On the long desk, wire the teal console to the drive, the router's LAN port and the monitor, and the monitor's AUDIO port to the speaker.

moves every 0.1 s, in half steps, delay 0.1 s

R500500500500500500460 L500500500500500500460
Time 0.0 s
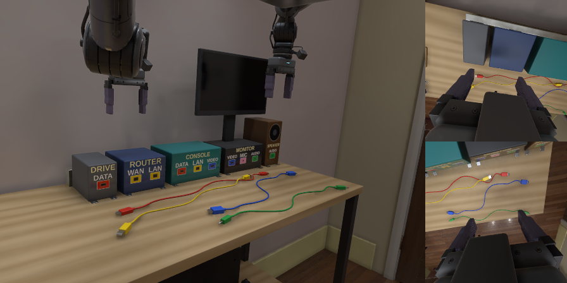C511 R557511515500600500575500566094e612405482 L436529476500600500575500566094e455490390

R492506497506502503460 L496504483500494502460
R479516491511506508460 L488508458499486504460
R464526481518508513500 L480514428499476506500
R455532477526510516460 L474518411499468506460
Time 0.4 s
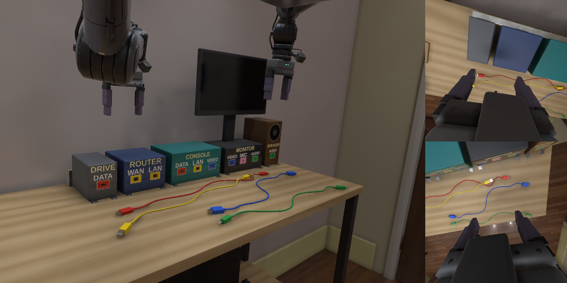C511 R554514514496600506577499564074e613407482 L434530470498600500570502572081e454493387

R449536476528512518460 L474520401501466508460
R447536476529514520500 L472520397501464508467
R447536474529514520500 L472520397499464508500
R447534476529514520500 L472520397499464508500
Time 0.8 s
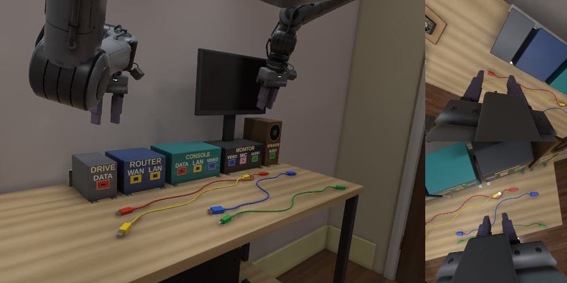C511 R543521509484595528583497556027e618418480 L428534448492600499548504588046e446502367

R447534476532514519500e524620473 L470520397499464508500
R445534474532514519500e517618464 L470522397499464508500
R451530475524516516500e512606461 L475518407499468508500
R467526475515518510500e506592458 L480514426499474506500
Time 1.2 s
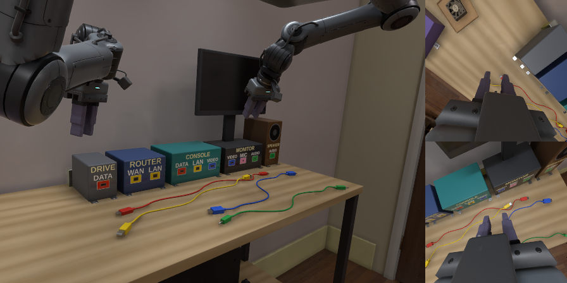C511 R531529503475583550589499546027e623443474 L422539426486599496522507597027e439506346

R469522477511518510500e499574467 L483512439499478504500
R471522476509520507500e488558482 L483512439499478504500
R474522472503522505500e474550498 L482514431499476506500
R474522468497524506500e458542514 L480514428499474506500
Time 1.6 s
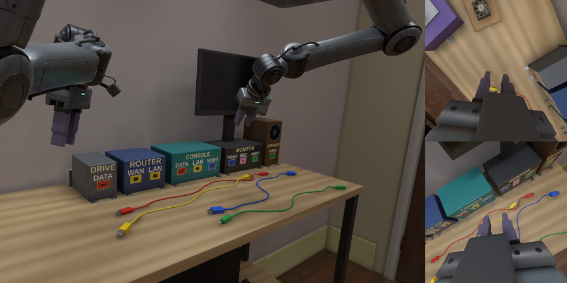C511 R525534497479578559595501532027e622461467 L418542411483598493504507600027e435505332

R472522468495528505500 L479516422499472506500
R473522464492532503500 L475516407499468508500
R472526456488534502500 L472518397499464508500
R473528452486536502500e447574478 L473520393499464508500
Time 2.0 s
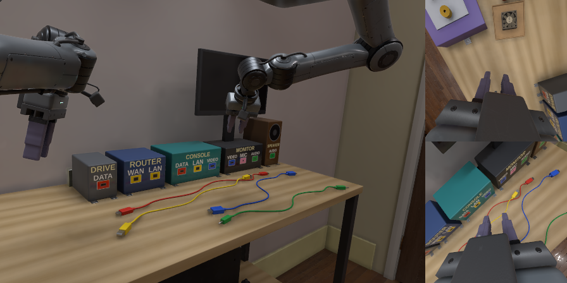C511 R518539489490581558599505510027e613472469 L413545392480597489481507598027e433501316

R474524458488536502500e444564480 L473520395499464510500
R474524458488536500500e445560474 L472520397501464510500
R474526454486536500500e446556470 L473520395501464508500
R472526454486534502500e446552468 L475520395499464508500e518474442
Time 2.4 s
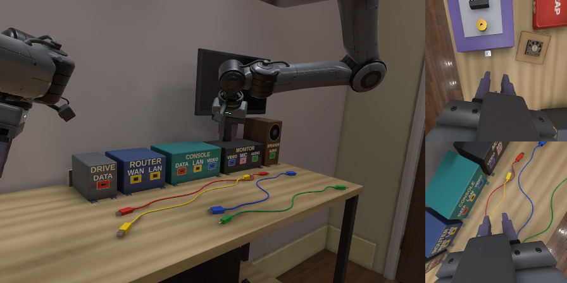C511 R513545479504586551598506482027e601487463 L407550369478596483454505589027e435495298

R472524456488534502500 L474518399499464508500e523480451
R472524458488536502500 L474518403499466508500e551492457
R474524456486534502500 L480518414499470508500e565502467
R474524456486532500500 L484514431499476506500e562506479
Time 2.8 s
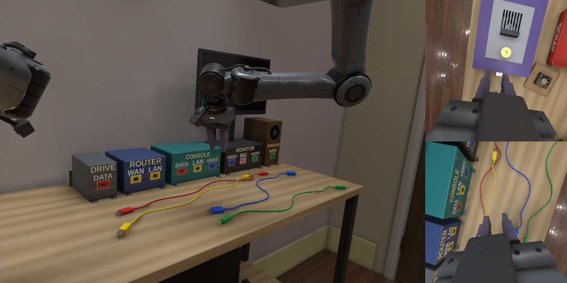C511 R506551469515591539590504456027e589498456 L401553347478595477432502573027e443492287

R477520462490528501500 L488510454499484504500e546506488
R480514471492522501500 L493504479e521502495
R489510480494516501500 L501502496498498502500e502498498
R493506491 Le498498498
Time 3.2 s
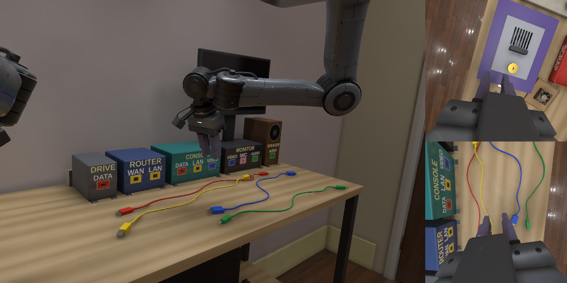C511 R502555461521594527579500439027e580504449 L399555338478594475425500566027e454493284

L500500500500500500500
hold
hold
B500498500
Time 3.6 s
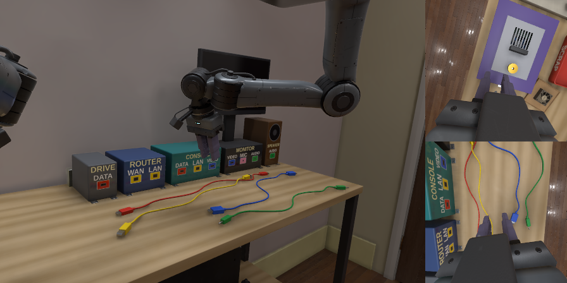C511 R501555461521594527578500438027e579505448 L399555338477594474425500566027e454493284

B502492500
B504482500
B506471500
L503502505 B508462500
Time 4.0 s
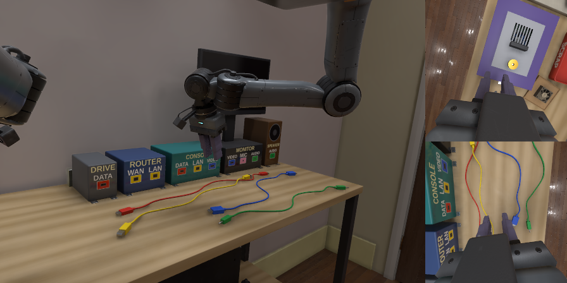C511 R504555465521594527578500438027e582504451 L402555342477594474425500566027e456493287

B510454500
B511447500
B512442501
B513438501
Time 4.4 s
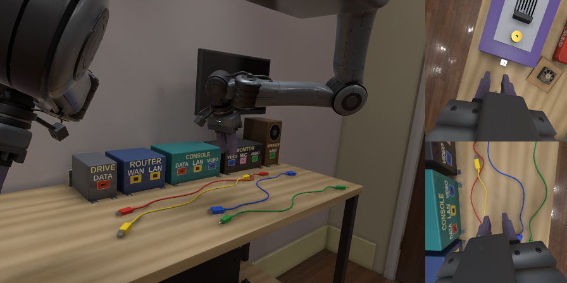C511 R517555482521594527578500438027e594504467 L416555360477594474425500566027e468493303

B514436500
B514436500
B514437500
B513438500
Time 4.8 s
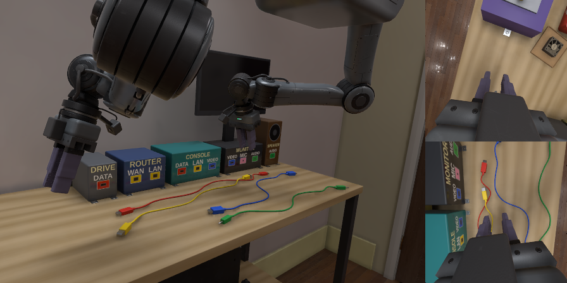C511 R535555506521594527578500438027e610504490 L433555383477594474425500566027e485493326

B512442500
B511448500
B510456501
B508464501
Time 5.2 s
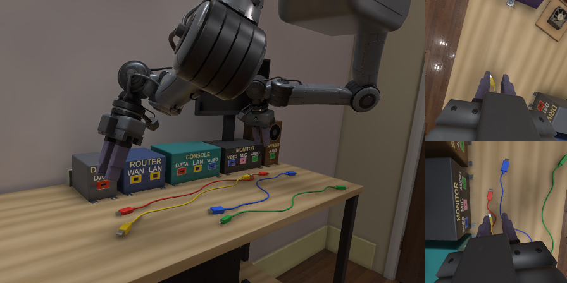C511 R550555526521594527578500438027e626504512 L448555404477594474425500566027e501493347

B506472500
B504482500
B501492500
hold
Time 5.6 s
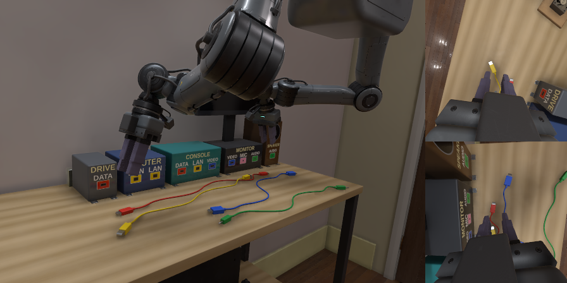C511 R556555536521594527578500438027e634504522 L455555413478594474425500566027e509493358

hold
hold
hold
hold
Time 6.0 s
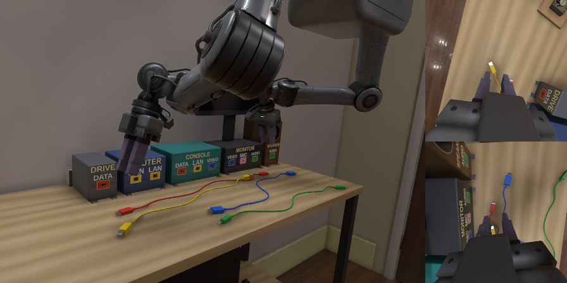C511 R556555535521594527578500438027e634504522 L454555412477594474425500566027e509493358

hold
R500504500 L500504500
R500514500e500514500 L500514500e500514500
R500528500e500532500 L500528500e496530497
R500536500e500540500 L500536500e496536497
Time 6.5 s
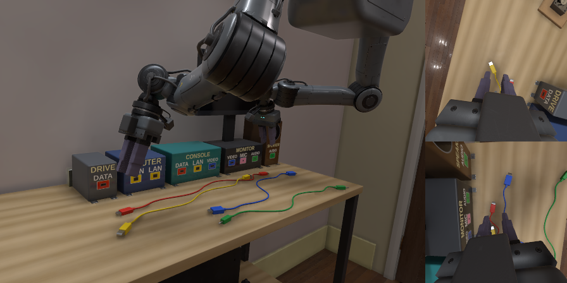C511 R556557535521594527578500438027e634506522 L455557412477594474425500566027e510495358

R500530500e500532500 L500530500e498530498
R500516500e500516502 L500516500e498516500
Le500504500
hold
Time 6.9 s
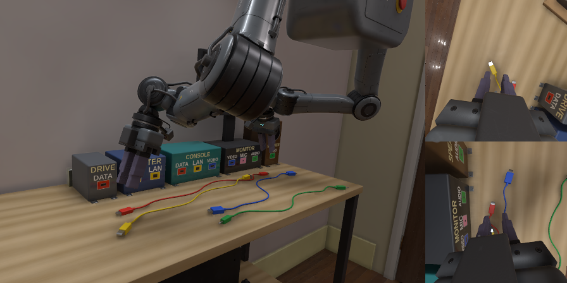C511 R556563535521594527578500438027e634512523 L455563412477594474425500566027e509501358

hold
hold
R487510494 L500510500500490500500
R473520488 L500520500500480500500
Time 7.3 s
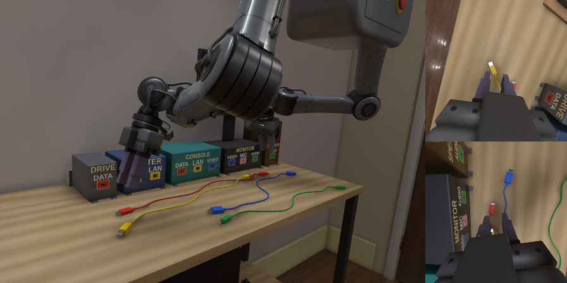C511 R556563535521594527578500438027e634512523 L455563412477594474425500566027e509501358

R462528484 L500532498500472500500
R456534484 L502544498500466500500
R453542479 L502552498500464500500
R451544479 L500552498500464500500
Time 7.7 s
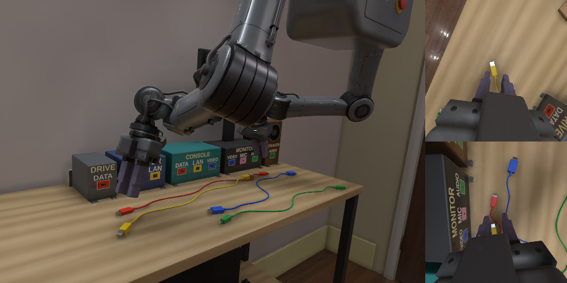C511 R549569532522594527578500438027e627514521 L455570412483594470413500549027e509504363

R456542480 L502546498500464500500
R464538487 L502538500500466500500e519524537
R475534490 L502526500500474500500
R487528492 L502514500500482500500
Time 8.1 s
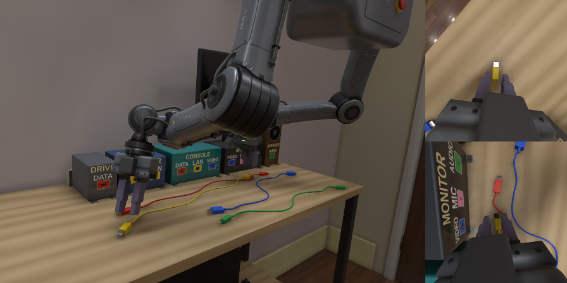C511 R539578528522594527578500438027e616516517 L455580412492594467403500524027e513510372

R494516497 L500504500500490500500
hold
hold
hold
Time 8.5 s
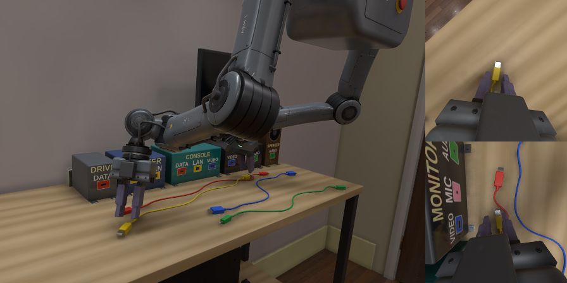C511 R537582527521594527578500438027e614516515 L455582412495594466401500515027e513511374

R502510500500502500500 L498508498500498502500
R502522500 L498518498
R502526500 L500520500502498500500
R502522500 L500520500
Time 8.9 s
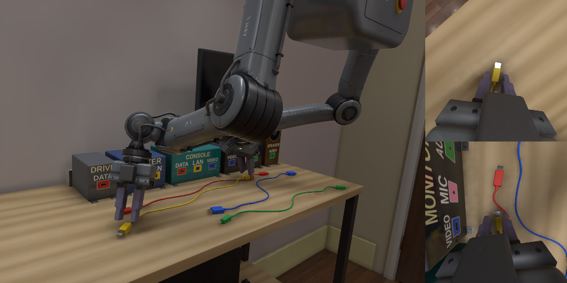C511 R538585527522594527578500437027e614517515 L455584411495594466401500514027e514512376

R500518500 L498516500500500500500
R498514500 L500514500
R495508493 L500512500
R495502489 L500510500
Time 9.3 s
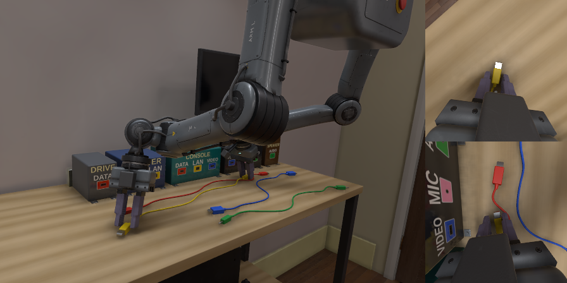C511 R537589527522594527578500437027e613517513 L455588411495594466401500513027e518515380

R494500485
R492500485
R494500487
R493500491
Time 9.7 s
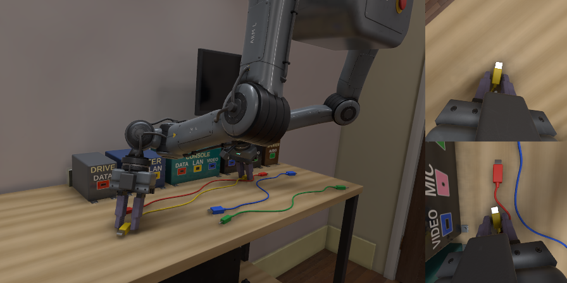C511 R536589524522594527578500437027e612517513 L455589412495594466401500514027e519515382

R497502493
hold
hold
R500500500500500500473 L502500500500500500473
hold
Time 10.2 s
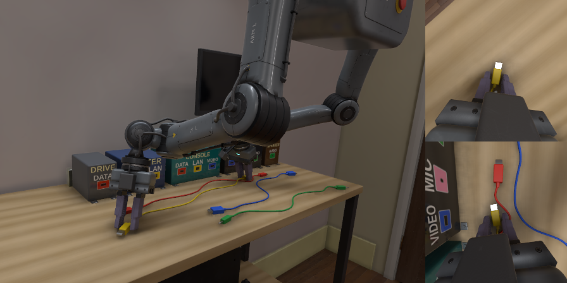C511 R535589523522594527578500437027e611517512 L455589411495594466401500514027e519515382

hold
hold
hold
hold
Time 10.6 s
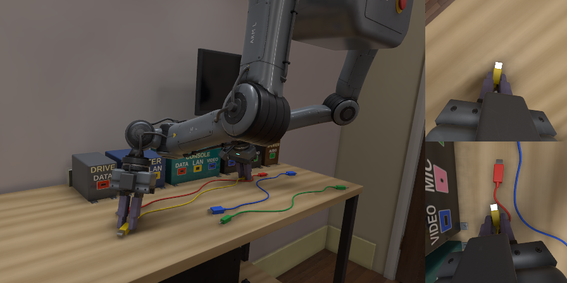C511 R535589523522594527578500437016e611517512 L455589411495594466401500514016e519515381

hold
hold
R500494500500498500500 L498492502500504500500
R498482500500494500500 L498478502500512500500
R496474499500490500500 L499470504500522500500
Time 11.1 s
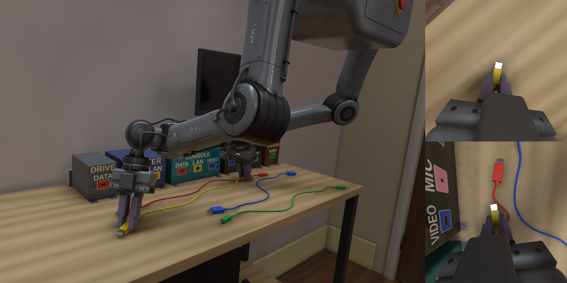C511 R536588523521594527578500438016e611517513 L455588412495594466401500515016e519515381

R496474497500486500500 L501472508500530500500
R494476497500482500500 L502476512500536500500
R490476497500478500500 L502478516500538500500
R489478494500476500500 L499480518500536500500
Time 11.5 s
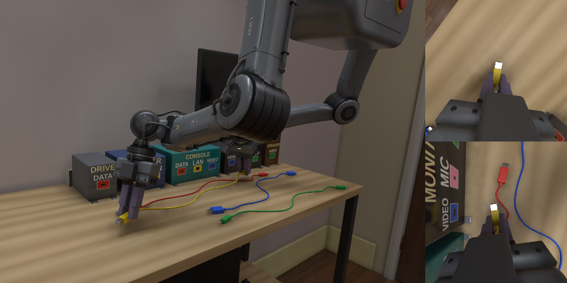C511 R534583523518594529584500446016e613516515 L455582413487594468407500536016e517512373

R487480492500476500500 L501482520500536500500
R487482492500476500500 L504484525500538500500
R483484490500476500500 L506484527500538500500
R482484487500476500500 L506486531500538500500
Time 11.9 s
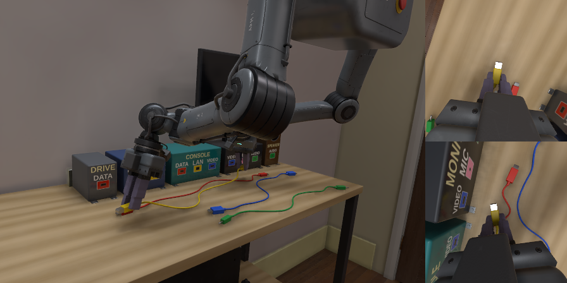C511 R532578521513594532593500463016e613516518 L455578418479594473421500561016e518510369

R480486487500476500500 L505488533500536500500
R478490485500476500500 L509490536500536500500
R478490483500476500500 L509492538500538500500
R477492480500476500500 L509492538500538500500
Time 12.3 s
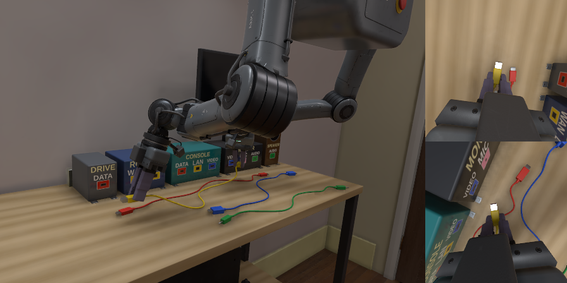C511 R527575518507594534598500481016e612515519 L457575425472594480441500581016e518509367

R474494482500476500500 L510494542502536500500
R475494480500476500500 L510496544502536500500
R475496480498476500500 L512496544500538500500
R473498480498476500500 L514496544500538500500
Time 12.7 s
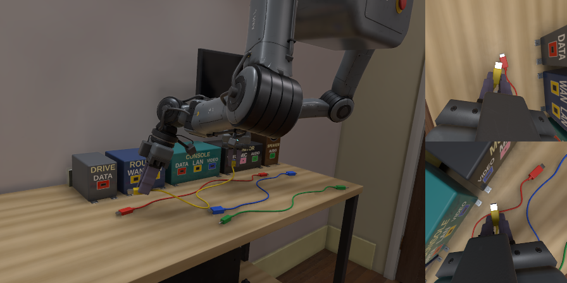C511 R522574514500594535600500499016e609515519 L459574434467594489466500594016e520509368

R473500478500476500500 L512498546500538500500
R473500480500476500500 L513502548500538500500
R473500480500476502500 L513502548500536500500
R471502478500476502500 L512502546500536498500
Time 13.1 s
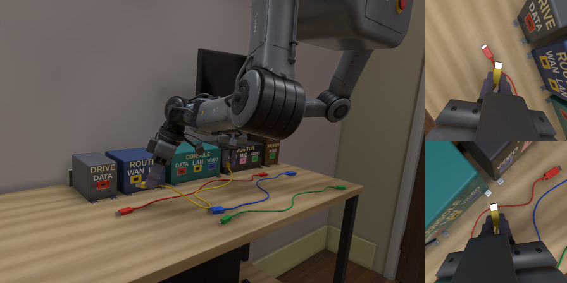C511 R516573509494594534598499518016e605515517 L462573445465594498495500600016e522510369

R473504480500474500500 L512502546500538498500
R472504482500476500500 L514504546502538500500
R474506482500476500500 L512506544502538500500
R474508484500476500500 L510506542500536500500
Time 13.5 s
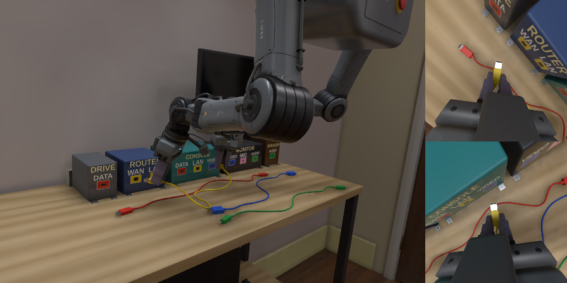C511 R510574505488594532593500536016e602515516 L464574455467594508524500597016e527512374

R476508486500476500500 L510506542500536500500
R475508488500476500500 L506508539500538500500
R477508491500476502500 L507508537500538500500
R482508495500478502500 L505508533500536500500
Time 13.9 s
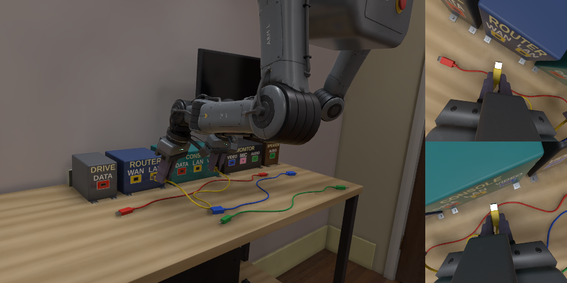C511 R504576502482594529585500553016e599514515 L466576464471594517550500586016e532514380

R486510498500482500500 L502510529500534500500
R486510500500486500500 L501512524500528500500
R485510504498490500500 L495512521500522500500
R489508506498494500500 L493508517502514500500
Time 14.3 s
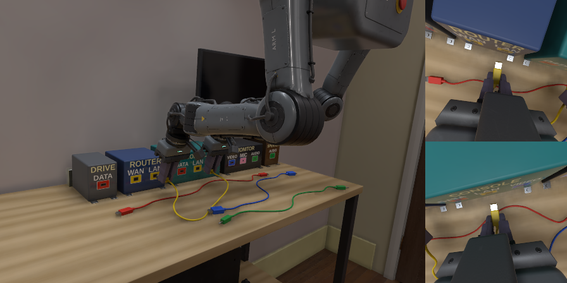C511 R501578501478594527577500564016e598514515 L467578471476594524570500571016e535516386

R496504501500498500500 L499504508
hold
hold
hold
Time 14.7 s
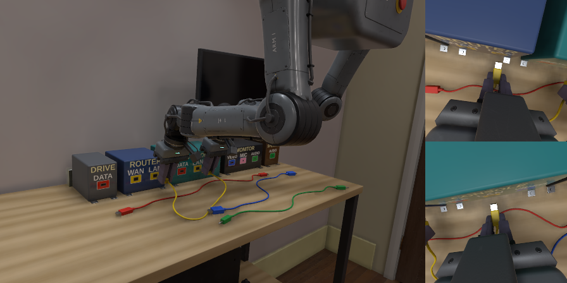C511 R499579502477594526575500566016e597514515 L467579473477594526575500566016e536517389

hold
R495500507 L493500507
R488500514502500500500 L486500512
R486498516 L484498514500502500500
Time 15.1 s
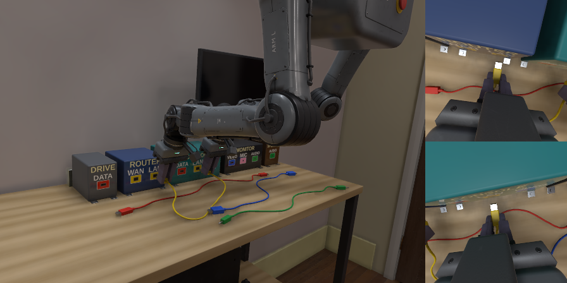C511 R499579503477594526575500566016e597514515 L466579474477594526575500567016e535517389

R488498512 L488500510
R493500509 L493502509
R493500509 L495500509
R490500511e489494506 L490498511
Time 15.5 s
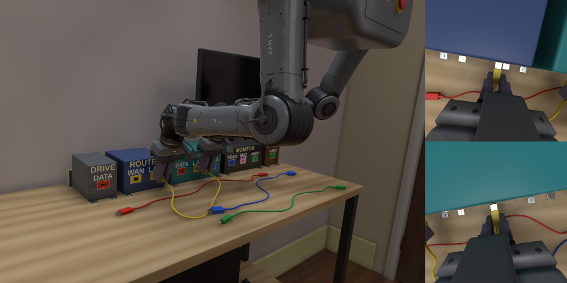C511 R496579505477594526575500566016e595513515 L463579476477594526575500566016e533518392

R488498514 L488498514
R490498513
R495498507 L495498505
hold
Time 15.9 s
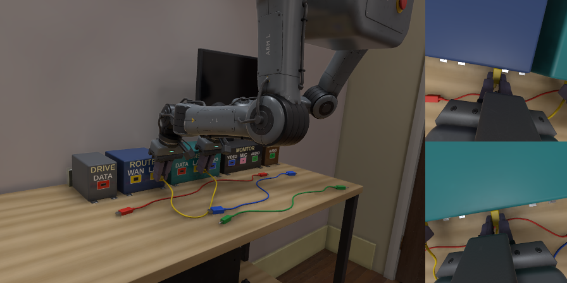C511 R495579507477594526575500566016e593513516 L462579478478594526575500566016e532518394

L495498505502500502500
hold
hold
R488496516504500503500 L486496516
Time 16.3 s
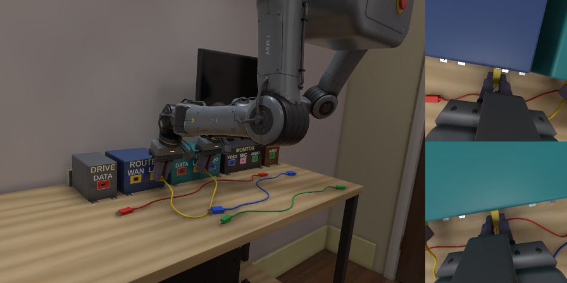C511 R495579507477594526575500566016e593512516 L462579478477594526575500566016e531518394

R478494527 L476494527504500503500
R473492532503500505500 L473492531506500503500
R471490534505502505500 L471492534507500505500
R471490534 L469492534
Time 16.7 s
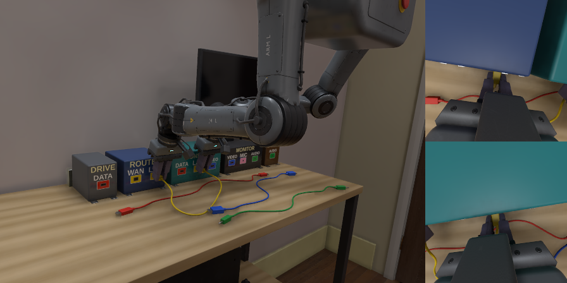C511 R494579508477594526574499567016e591512516 L461579478478594526575500566016e530519396

hold
hold
R480494523503502507500 L480494523505498505500
R490496513501502504500 L490498513504498503500
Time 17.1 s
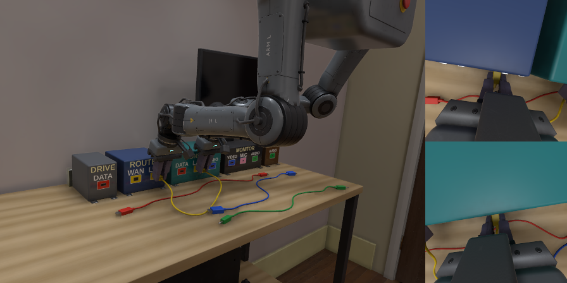C511 R494579508478594526575499567016e591512516 L461579478478594526575500566016e530519397

R497498506 L495500505502500502500
R500500502502500502500 L500500500
R502500502 L500500500500500500500
hold
